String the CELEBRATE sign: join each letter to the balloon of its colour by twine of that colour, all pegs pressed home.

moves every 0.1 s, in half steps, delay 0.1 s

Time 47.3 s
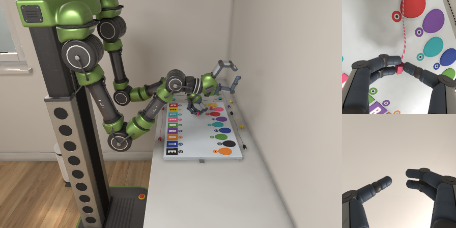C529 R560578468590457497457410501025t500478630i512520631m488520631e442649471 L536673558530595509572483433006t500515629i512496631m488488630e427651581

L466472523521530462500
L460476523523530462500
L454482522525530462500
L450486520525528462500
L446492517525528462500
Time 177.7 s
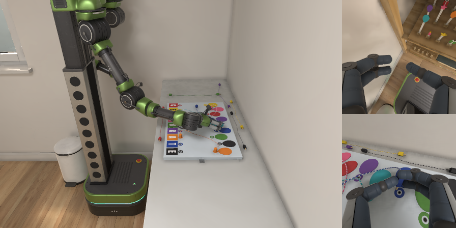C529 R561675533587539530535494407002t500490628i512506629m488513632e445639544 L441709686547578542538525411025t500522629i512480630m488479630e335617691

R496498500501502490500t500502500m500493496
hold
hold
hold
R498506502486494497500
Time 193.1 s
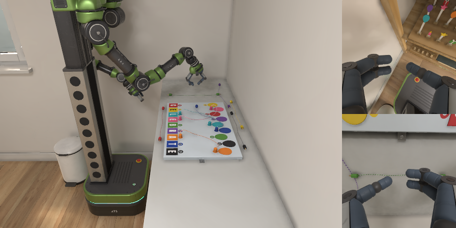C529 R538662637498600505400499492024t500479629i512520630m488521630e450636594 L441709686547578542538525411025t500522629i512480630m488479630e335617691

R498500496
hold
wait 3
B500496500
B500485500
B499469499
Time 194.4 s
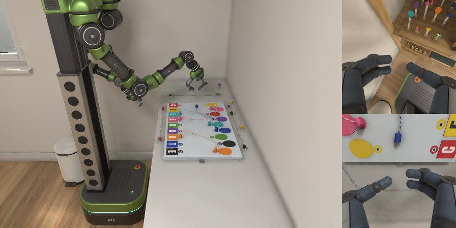C529 R537663609498600506400499493024t500479629i512520630m488521630e449636564 L440709660547578542538525411025t500522629i512480630m488479630e334617662

B499466499
R497498512 B499481500
hold
hold
hold
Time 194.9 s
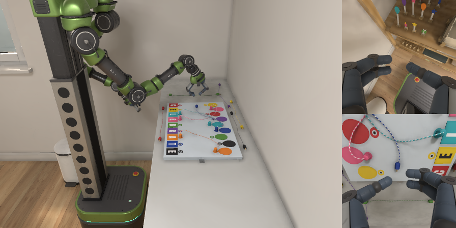C529 R536663597498600506400499493024t500479629i512520630m488521630e448636555 L439709647547578542538525411025t500522629i512480630m488479630e333617653

hold
hold
hold
hold
hold
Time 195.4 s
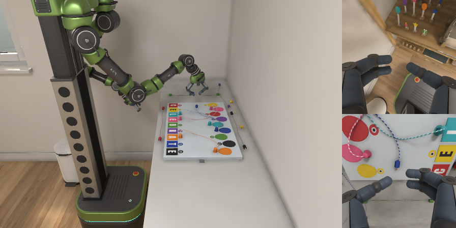C529 R536663598498600505400499493024t500479629i512520630m488521630e448636555 L439709648547578541538525411025t500522629i512480630m488479630e333617653

hold
R500528502
R504556504
R504582504500502500500
R505590507
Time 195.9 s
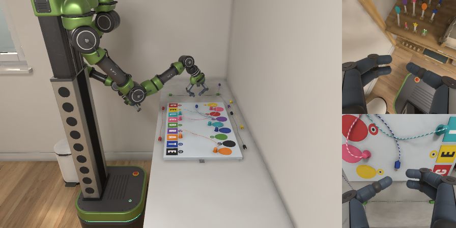C529 R536666598498600505400498493024t500479629i512520630m488521630e448636555 L439709648547578541538524411025t500522629i512480630m488479630e333617653

R504586504
R500576502
R498558500500500498500
R498540498
R498524498
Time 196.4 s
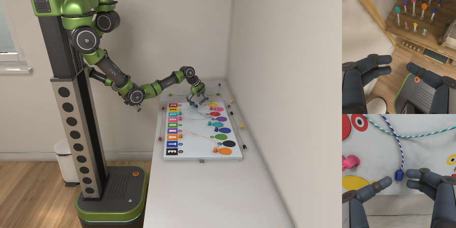C529 R537683599498600505400498494024t500479629i512520630m488521630e445638554 L439709648547578541538524411025t500522629i512480630m488479630e333617653

R498514498
R498508498
hold
hold
Rt500499501
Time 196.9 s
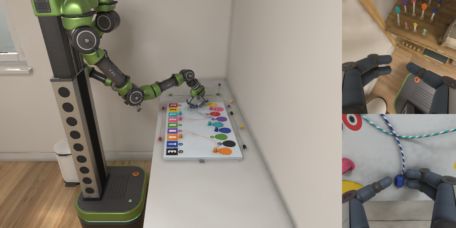C529 R537685599499600505400499494024t500479629i512520630m488521630e445638554 L439709648547578541538524411025t500522629i512480630m488479630e333617653

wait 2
Rt500504500i500495500m500495500
hold
Rt500505500i500495500m500495500
R498500500t500504500i500495500m500495500
Rt500504501i500495500m500495500
Rt500504501i500495500m500495500
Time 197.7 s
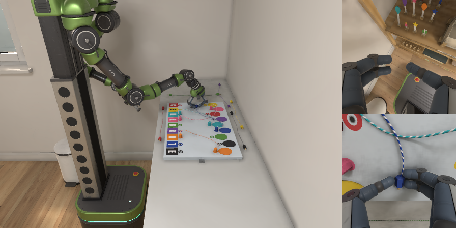C529 R537685599499600505400499494014t500484629i512515631m488515630e445638554 L439709648547578541538525411025t500522629i512480630m488479630e333617653

Rt500499501i500495500m500501500
Ri500494500m500501500
Ri500494499
Rt500499500i500494499
Rt500502499i500499499m500498499
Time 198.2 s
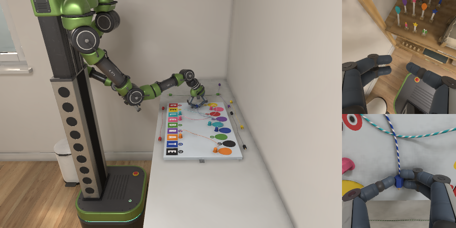C529 R537685599499600505400499494010t500484630i512508631m488514631e445638554 L439709648547578541538524411025t500522629i512480630m488479630e333617653

Rt500505498i500498498m500496498
Rt500506497
hold
R498496498
R498488498t500504498
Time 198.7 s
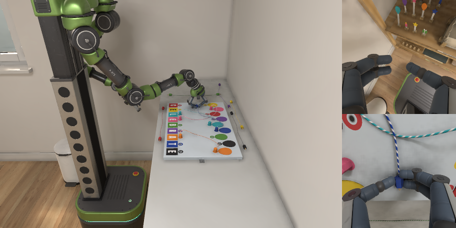C529 R537685599499600505400499494009t500486629i512508630m488514631e445638554 L439709648547578541538525411025t500522629i512480630m488479630e333617653

R498480496502502502500
R501476492506506505500
R501472486513512507500
R504466480519520510500i500497498
R504460472527526514500
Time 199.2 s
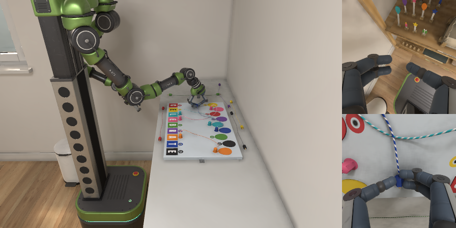C529 R537682598497600509400497497007t500487628i512509631m488513630e446638553 L439709648547578541538524411025t500522629i512480630m488479630e333617653

R503452466531530517500
R503446462534532519500
R500444460536532521500
R498444458536532521500
R496444457536532521500
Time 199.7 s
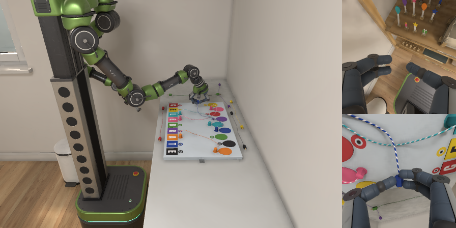C529 R538672592489594531403484515007t500487628i512508630m488513630e449637547 L439709648547578541538525411025t500522629i512480630m488479630e333617653

R494446457536532521500
R490446457536534521500
R488446457536534521500
R486446459536534521500
R486446459536532521500
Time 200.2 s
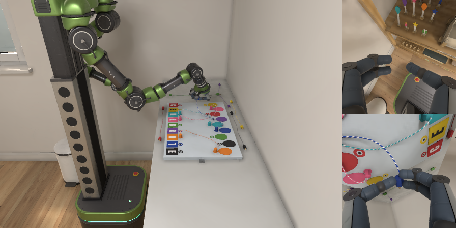C529 R537662585487582556411465530007t500487628i512508630m488513630e449638540 L439709648547578541538525411025t500522629i512480630m488479630e333617653

R484446458536532523500
R484446456538532523500
R482446456538532523500
R480448456538532521500
R480448458536532521500
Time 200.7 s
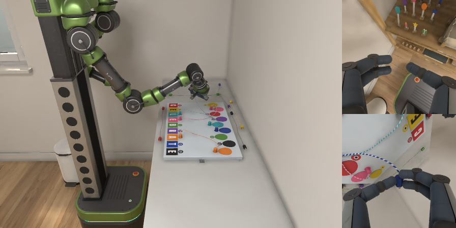C529 R534652578490565575424446537007t500487628i512508630m488513630e448640535 L439709648547578541538525411025t500522629i512480630m488479630e333617653

R480448458536532521500
R480448458536532523500
R478448458536532523500
R478448456536532523500
R478450456536532523500
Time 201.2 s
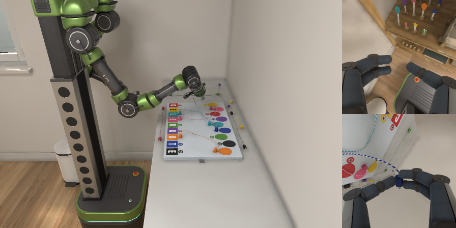C529 R531641569502542591444425536007t500487628i512508630m488513630e442643528 L439709648547578541538525411025t500522629i512480630m488479630e333617653

R478454456536532523500
R478454456536532523500
R478458456536530523500
R478462454536530525500
R478466452536530525500
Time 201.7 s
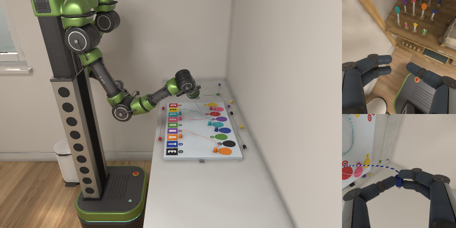C529 R527631561518520596464410526006t500487628i512508630m488513630e436645524 L439709647547578541538525411025t500522629i512480630m488479630e333617653

R481474460530526521500
R486484473521518514500
R493492487
R496496496504502502500
Rt500502500i500498499
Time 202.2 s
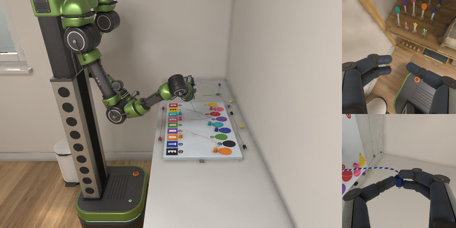C529 R525627555529508595477404515006t500487628i512508630m488513630e431647523 L439709647547578541538525411025t500522629i512480630m488479630e333617653

Rt500501500i500499499m500499499
Rm500499500
hold
Rt500501500
hold
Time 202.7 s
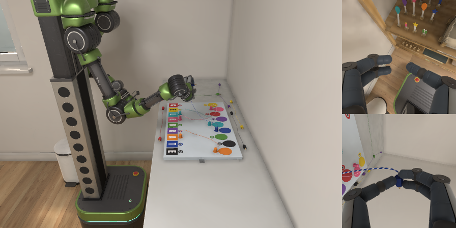C529 R525627555529508595477404514007t500487628i512509630m488513631e431647523 L439709647547578541538525411025t500522629i512480630m488479630e333617653

R500500502
hold
hold
hold
R491494485509510507500
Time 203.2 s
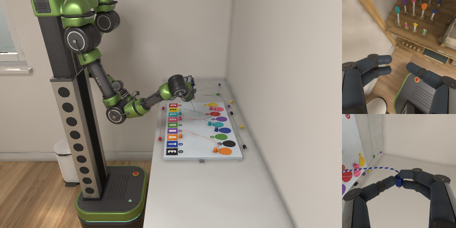C529 R525627555529508595477404514007t500487629i512509630m488513631e431647523 L439709647547578541538525411025t500522629i512480630m488479630e333617653

R485492469521520516500
R480492454530528525500
R480496448534530527500
R480504448534530529500
R480510448534530529500
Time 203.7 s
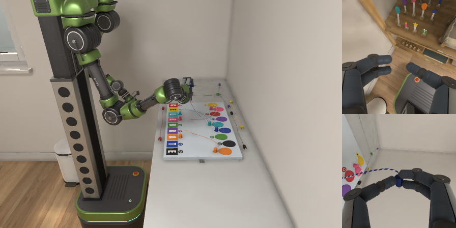C529 R523626548542498591491400502007t500487629i512509630m488513631e424649522 L439709647547578541538525411025t500522629i512480630m488479630e333617653

R482518448533530531500
R482524448533530531500
R482530448531528531500
R482534448531528531500
R484538450531528531500
